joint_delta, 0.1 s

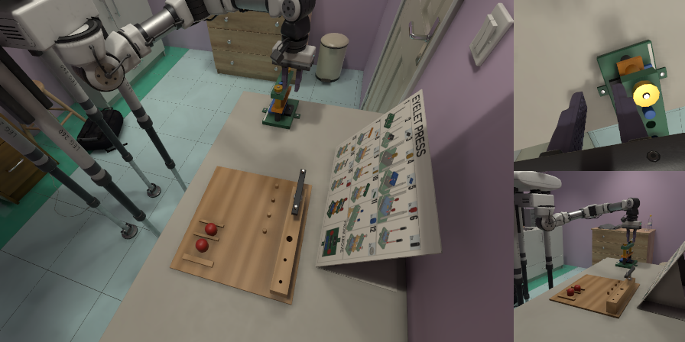R joints -62 101 82 89 80 98 71, 767 162 193, 0 1 -100, -99 15 0, 28. Torso joints 609. Base. Camera 851 -489 639, -19 56 -81, 97 26 -5

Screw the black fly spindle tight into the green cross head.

R563498512499497487423500
